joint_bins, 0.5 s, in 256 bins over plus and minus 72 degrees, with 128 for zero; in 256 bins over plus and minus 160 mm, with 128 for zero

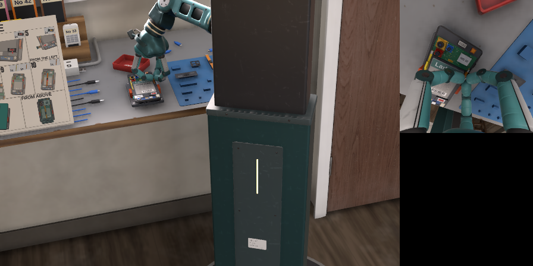R joints -61 13 80 34 -73 117, 235 388 27, 2 0 -100, 49 -87 1, 4, tips 0 -12 137, 8 5 137, -8 4 137. Torso joints 821. Base. Camera -1395 -237 979, 80 24 -55, 26 -96 -5

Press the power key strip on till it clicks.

128 128 128 128 128 128 22 128 127 128 132 130 128 124 130 128 128 128 128 128
